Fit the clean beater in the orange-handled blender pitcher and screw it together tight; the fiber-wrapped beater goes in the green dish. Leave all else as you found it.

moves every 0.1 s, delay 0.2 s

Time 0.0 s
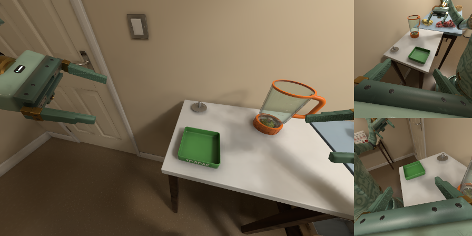C542 R579553294416544533538503593110e629575222 L456536309585548524512526404110e372561258

hold
R500497499 L500497499
R500492499e500493499 L500492498e498489496
R500486498501500500500e500486498 L500485498501500500500e498480492
R500480497e501479497 L500479498e498474491
R500476498e503476499 L500476498e500473494
R500473500e504474501 L500473499e501472496
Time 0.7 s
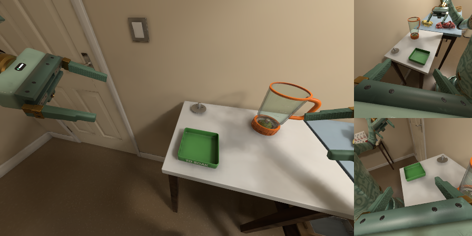C542 R579552295416544533538503593110e629576224 L456535310585547524512527405110e371560259

R500475500e503475499 L500476500e501474496
R500479499e502477498 L500479499e501477495
R500481499e501479497 L499481499e501479495
R500481500e501478497 L499480500e501478495
R500480500e501477497 L500480500e502477496
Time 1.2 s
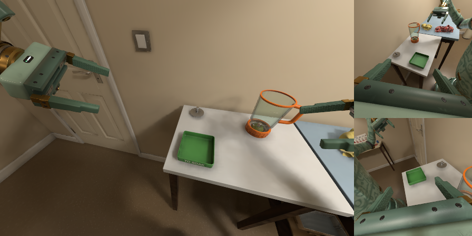C542 R578550301416544533538503593110e631574229 L455534315585547524512527405110e371557262

R500479500e501476497 L500480500e502477495
R501478500e502475497 L500479500e501476495
R500479500e502476497 L500480500e501477496
R500480500e501478498 L500480500e501478497
R500481500e501478498 L500481500e501479497
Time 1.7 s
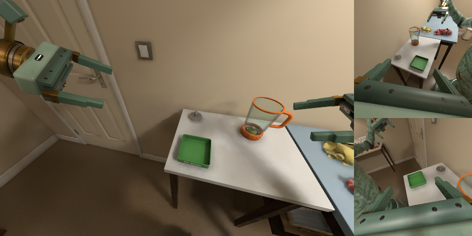C542 R578551306416544533538503593110e631573232 L455534321585547524512527404110e372556265

R500482500e501478498 L500481500e501479497
R500482500e501479498 L500482501e501479497
R500485500e500481498 L500485501e501481496
R500491501499500500500e499485497 L500491501499500500500e500485495
hold
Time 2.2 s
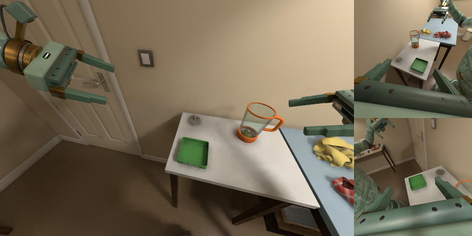C542 R578552310416544533537503593110e632571235 L455535325585548524512527404110e373555267

hold
hold
hold
hold
B501499498
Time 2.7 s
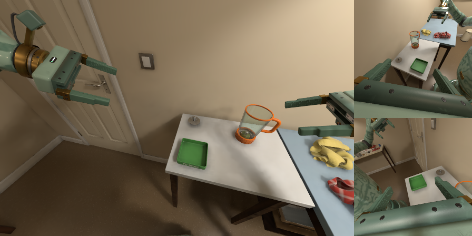C542 R578554311416544532537504593110e632571235 L455537326585548524512526404110e373555267

B504492491
B510480478
B516467465
B521459455
B523453449
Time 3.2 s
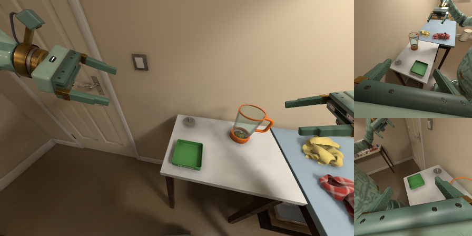C542 R578553311417545532538503593110e631571237 L455537326585547524512526404110e372555265

B523452448
B522455452
L499499498 B519461458
B514471468
B509482480
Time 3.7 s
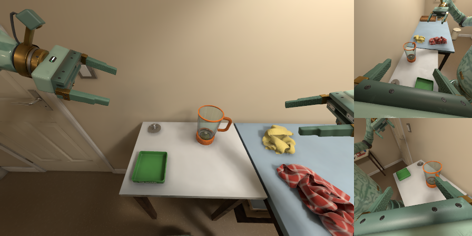C542 R578554311416544532537504593110e631571235 L455537326584548524512526404110e372555266

hold
hold
hold
hold
hold
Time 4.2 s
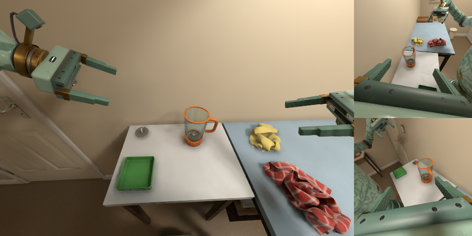C542 R578554311416544532537504593110e632571236 L455537326585548524512526404110e373555267

hold
hold
R490511506495503502495 L506512502499499499500
R481525514489506504487 L515525506498498499500
R473533520481510507500 L519531509498497499500
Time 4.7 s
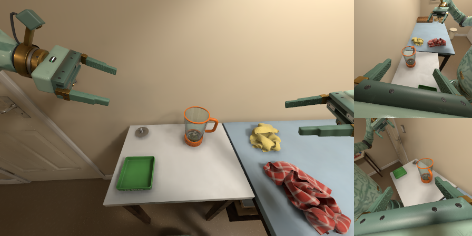C542 R576556313416544532539507592105e632571236 L456539327585548524513526404110e373556267

R468535523474514510492 L518532509498497498500
R466531523469517512500 L518533508497497498500
R468524522468518511492e497501522 L518533508497497498500
R472517520468519510500e494504524 L519533509498497498500
R474513519468519510493 L519533509498496499500
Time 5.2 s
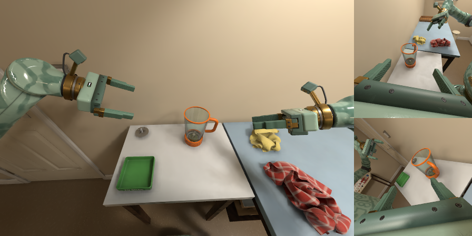C542 R561571323416545531552549570081e631571241 L465555331585546526518521404110e376563268

R476508517468519510500 L518532508497496499500
R477505516468519509494 L518532508497497498500
R478502516467520507500 L519533509498497498500
R479500515467521506493 L519533509498497498500
R480498515468521505500 L519533508497497499500
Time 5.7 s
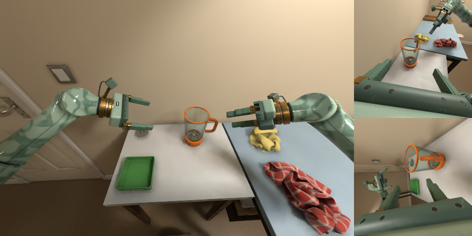C542 R547577333419550531555583508068e626574256 L476573336585545529524515404110e382573270

R481498514469522503495 L518533508497496499500
R483497514469523501500 L518533509498496498500
R484497513469524500500 L519534508498497498500
R485498513471524498500 L518533508497497499500
R486498513472525496500 L518533508497496499500
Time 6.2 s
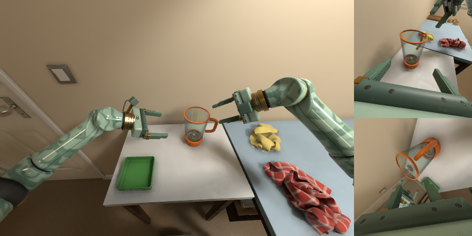C542 R537576341428564528539570440056e618573273 L486592342584544532530510405110e390583272

R486498514473527494500 L519533509498496498500
R487499514474528492500 L519533509498497498500
R489500513476528490500 L518533508497497499500
R490501513478528488500 L517532508497496499500
R490502513480529486500 L516529507498497499500
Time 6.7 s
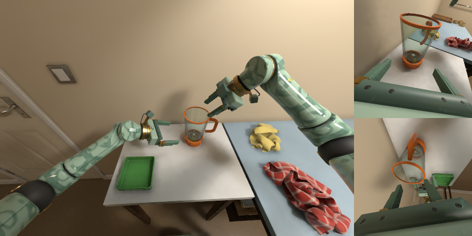C542 R529576349449583520503525403056e605565291 L497610347584543534536504407110e402592272

R490502513482530484500 L514524506499498499500
R491502513485530482500e462464523 L507513504499498499500
R493503512488527481500e463460518 L501504501
R495502510491522483500e464468513
R497501507494516488500e471477508 L500499499
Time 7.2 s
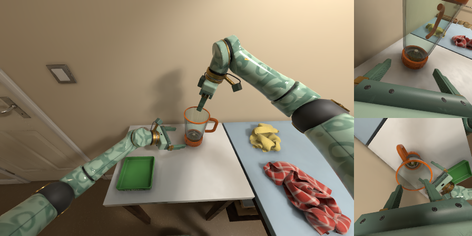C542 R523577355484598507454498411056e586549306 L503622350583542536540500408110e411598273

R499501503497509494500
hold
hold
hold
hold
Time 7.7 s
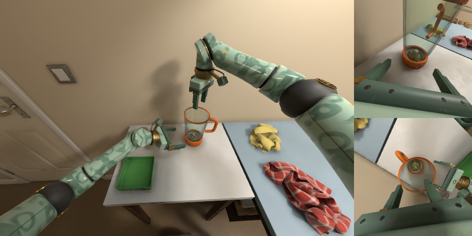C542 R522578358500600500437500423056e574538310 L503622350583542536540500408110e411598273

hold
L500499500
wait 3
R497516494500505500500 L512503503
R495533489500511500503 L524508506
R496541491500515500500 L531512508
R498540495500518500500 L532513509
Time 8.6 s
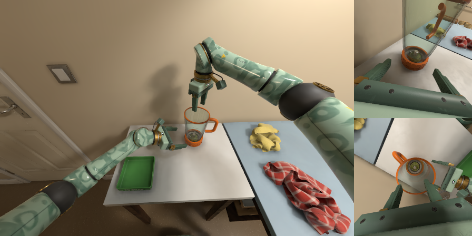C542 R521583357500600500433500426056e575541310 L507623351583542536540500408110e413598274

R499535497501518500500 L528512510
R499530498501517500500 L524512509
R500516500500511501500 L520510508
R500505500 L517509507
R500500500500500500500 L510505504
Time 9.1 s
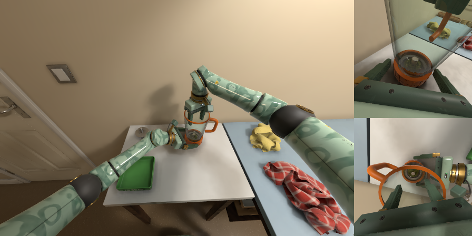C542 R520602355500600500413500451059e575556308 L523630356583542536540500408110e432598279

hold
R500499499
L499500500500500500460
L500500500500500500460
L501499499500500500460
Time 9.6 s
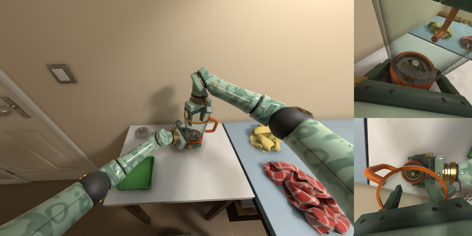C542 R520602355500600500413500451059e576557308 L525632358583542536540500408108e435598280

L500499499500500500490
R500499499500499500540 L500499499501500500490
R500499499500496500540 L500499499501500500490
R500499499500492500540 L500499499500500500500
R499500499500485500531
R499500499500479500500
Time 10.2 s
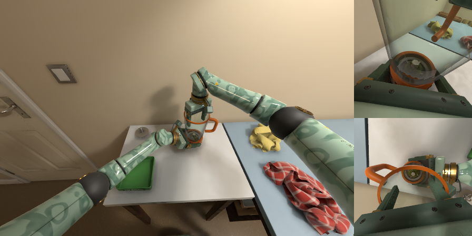C542 R521602355500600500414500449079e576556308 L525632358583542536540500408099e435598280

R499501499500471500500
R499501499500465500500
R499502499500457500500
R499502499500451499500
R499502499499448499500
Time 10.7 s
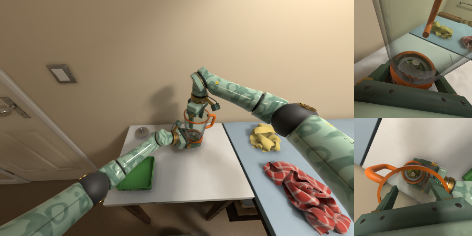C542 R520602355500600500445500417081e576553308 L525632358583542536540500408099e435598280

R500502499499446499500 L501499500500500501511
R500502498499444500500
R500502498500445499500
R500502498500445499500 L498499499500500500500
R500502498499445498500 L493497497
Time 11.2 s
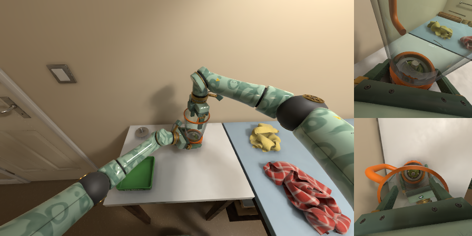C542 R520602355499600500538500408081e577548309 L525632358583542536540500408110e435598280

R500502498499444498500 L481491492e478505493
R500502498499445499500 L469483486500500500497e463505489
R501502498500445499500 L460479482499500502500e454500489
R501502498500445498500 L459479482498501505490e454493492
R501502498500444498500 L464483484496502510500
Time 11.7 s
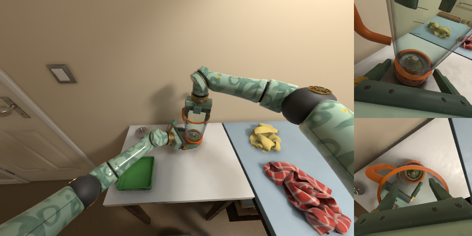C542 R520602355499600500600501496081e578542309 L516627353583543537540500409107e421599276

R501502499500446498500 L473488488494502514490
R502502499500445498500 L479491491492501516500
R502502499500444498500 L481493492492501517491
R502502500500445498500 L482494493493501517500
R501502500500446499500 L483494494493501516492
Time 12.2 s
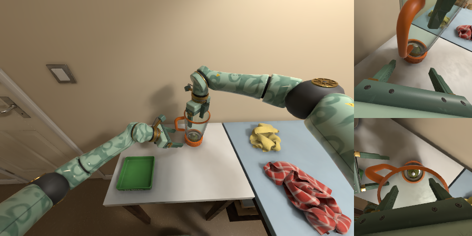C542 R520601355499600500563501578081e577538309 L500620347573561531539500408087e408591278

R501502500501445499500 L485494494493500515500
R501502500501445499500 L487495495494500513500
R501502500501445499500 L492497497497500508500
R501502500501445499500
R501502500501445499500 L500500500
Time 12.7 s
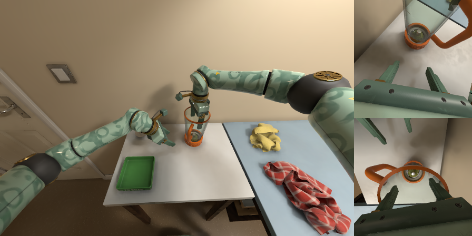C542 R520601354500600499465501594081e576534309 L491617343553582522539500408070e405579286

R501502501501445499500
R501502501501447500500
R501502500501452500500
R501502500501462500500
R501502500501475500500
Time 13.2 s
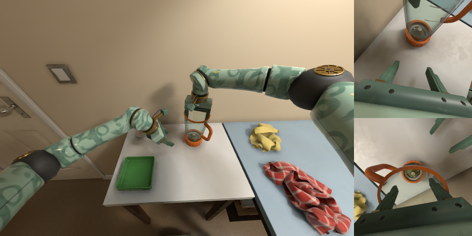C542 R520601354500600499402500519081e575531309 L490617343551584522539500408070e405578287

R501502500501487500500
hold
hold
hold
hold
